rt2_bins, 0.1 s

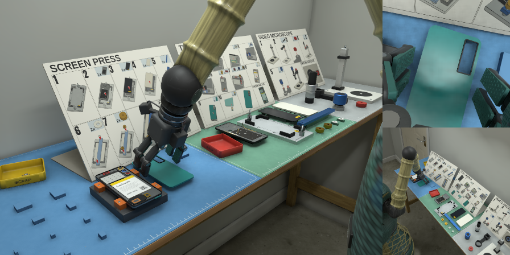R 639 -118 881, 38 -15 -91, -36 -93 0, 88. Base. Camera 250 504 1262, 40 -84 -37, -90 -43 0

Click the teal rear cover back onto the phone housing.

0 128 128 128 128 128 128 54 128 128 128
